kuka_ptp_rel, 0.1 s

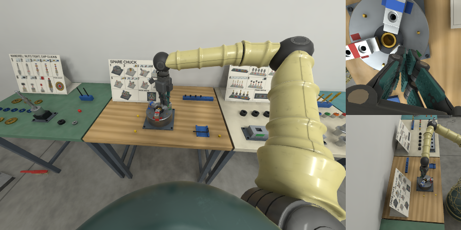R joints 115 41 71 112 -74 -81 26, 673 -117 991, 0 0 -100, 66 -76 0, 5. Torso joints 575. Base. Head -15 45. Camera 128 -21 1426, 68 -18 -71, -26 -97 0

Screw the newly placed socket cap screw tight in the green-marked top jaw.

PTP_REL {A1 0.77, A2 -0.37, A3 -0.98, A4 -0.22, A5 0.59, A6 0.54, A7 10.33}
GRIP(0.4)
SET_torso({t1 -1.2})
